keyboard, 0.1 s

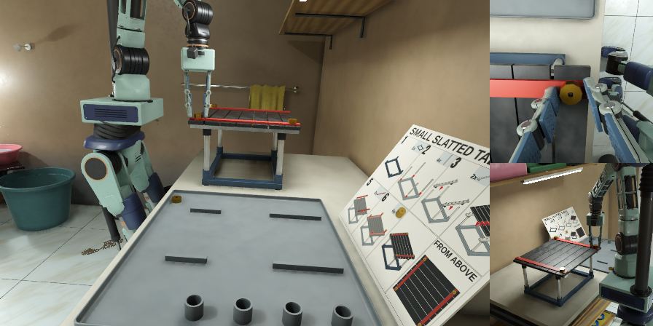R -144 114 957, 0 100 0, -97 0 -24, 35. Base. Camera 362, 1 28 96, 100 -5 0

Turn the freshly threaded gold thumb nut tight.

> q11
